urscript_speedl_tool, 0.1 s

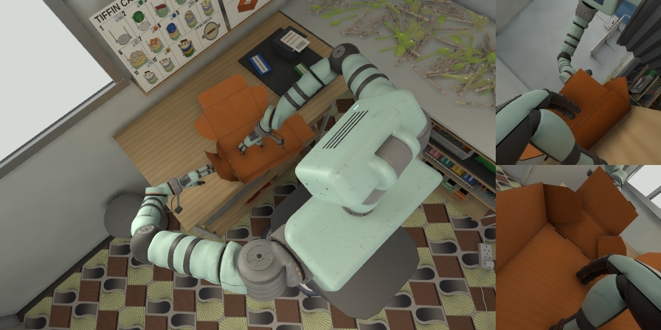R -71 989 442, -2 100 0, -96 -2 -29, 71, tips 13 -2 105, 18 82 105, 3 81 106. L -242 943 311, 54 76 36, -64 65 -42, 70, tips 13 2 105, 18 -81 105, 4 -81 106. Base. Camera 1764, -8 93 35, 100 9 0

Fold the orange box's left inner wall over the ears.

speedl(in_tool([-0.002, -0.001, -0.073, 0.00, 0.00, 0.00]), a=5) # right
rq_move(23) # right
set_thumb([0.000, 0.000, 0.000]) # right
set_index([0.000, 0.000, 0.000]) # right
set_middle([0.000, 0.000, 0.000]) # right
speedl(in_tool([0.000, 0.000, 0.000, 0.00, 0.00, 0.00]), a=5) # left
rq_move(32) # left
set_thumb([0.000, 0.000, 0.000]) # left
set_index([0.000, 0.000, 0.000]) # left
set_middle([0.000, 0.000, 0.000]) # left
set_base([0.000, 0.000, 0.00])
